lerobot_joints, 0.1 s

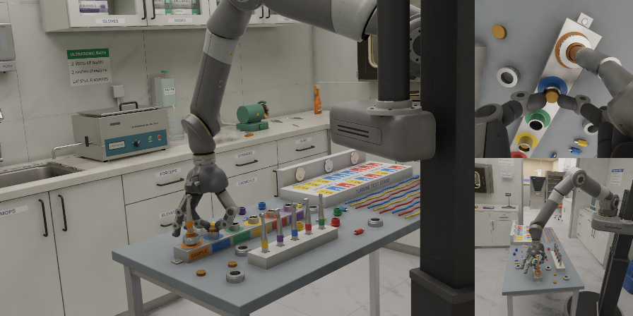R joints -49 61 -15 93 16 37 -36, 503 344 878, -3 -3 -100, 69 72 -4, 15, tips 0 -23 158, 30 94 177, 0 15 160, -30 94 177. Torso joints 941. Base. Camera -856 693 1338, 94 -30 -19, -31 -95 -6
{"j1.pos": -49.2, "j2.pos": 61.4, "j3.pos": -14.9, "j4.pos": 92.5, "j5.pos": 15.6, "j6.pos": 36.8, "j7.pos": -35.8, "grip.pos": 10, "thumb_x.pos": 0.0, "thumb_y.pos": -23.1, "thumb_z.pos": 157.9, "index_x.pos": 30.3, "index_y.pos": 94.5, "index_z.pos": 176.6, "middle_x.pos": 0.0, "middle_y.pos": 15.2, "middle_z.pos": 160.0, "ring_x.pos": -30.3, "ring_y.pos": 94.5, "ring_z.pos": 176.6, "t1.pos": 940.7, "forward.pos": 0.0, "left.pos": 0.0, "turn_left.pos": 0.0}

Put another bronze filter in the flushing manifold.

{"j1.pos": -49.2, "j2.pos": 61.4, "j3.pos": -14.9, "j4.pos": 92.5, "j5.pos": 15.6, "j6.pos": 36.8, "j7.pos": -35.9, "grip.pos": 14, "thumb_x.pos": 0.0, "thumb_y.pos": -27.2, "thumb_z.pos": 158.0, "index_x.pos": 30.3, "index_y.pos": 95.5, "index_z.pos": 176.3, "middle_x.pos": 0.0, "middle_y.pos": 19.7, "middle_z.pos": 160.0, "ring_x.pos": -30.3, "ring_y.pos": 95.5, "ring_z.pos": 176.3, "t1.pos": 940.6, "forward.pos": 0.0, "left.pos": 0.0, "turn_left.pos": 0.0}
